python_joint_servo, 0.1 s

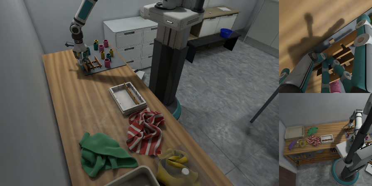R joints 33 71 73 0 35 162, 576 -335 71, 0 0 -100, -96 26 0, 1, tips 0 -7 146, 103 -34 137, 5 7 147, -6 8 146, -106 -34 134. Torso joints 867. Base. Camera 1054 738 769, -54 -50 -68, -71 70 5
arm.servo_j([0.577, 1.245, 1.278, -0.002, 0.616, 2.832])
arm.gripper.move(0.001)
arm.move_thumb(0.000, -0.007, 0.146)
arm.move_index(0.103, -0.034, 0.137)
arm.move_middle(0.005, 0.007, 0.147)
arm.move_ring(-0.006, 0.008, 0.146)
arm.move_little(-0.106, -0.034, 0.134)
torso.move(0.867)
base.move(0.000, 0.000, 0.000)

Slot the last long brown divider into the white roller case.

arm.servo_j([0.555, 1.164, 1.364, -0.002, 0.613, 2.801])
arm.gripper.move(0.009)
arm.move_thumb(0.000, 0.015, 0.131)
arm.move_index(0.098, -0.032, 0.141)
arm.move_middle(-0.008, -0.010, 0.132)
arm.move_ring(0.007, -0.009, 0.132)
arm.move_little(-0.100, -0.032, 0.139)
